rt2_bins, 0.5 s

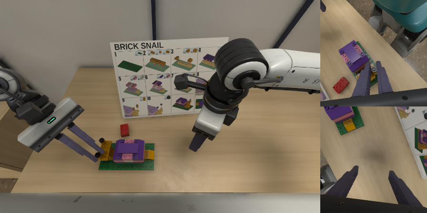R 319 -120 127, 0 1 -100, 87 -50 0, 80. L 266 187 113, -29 -49 -82, -87 50 0, 15. Base. Head 0 54. Camera 143 0 523, 58 0 -81, 0 -100 0

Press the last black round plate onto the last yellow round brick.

0 128 128 128 128 128 128 95 128 129 126 128 128 128 255 128 128 128 128 128
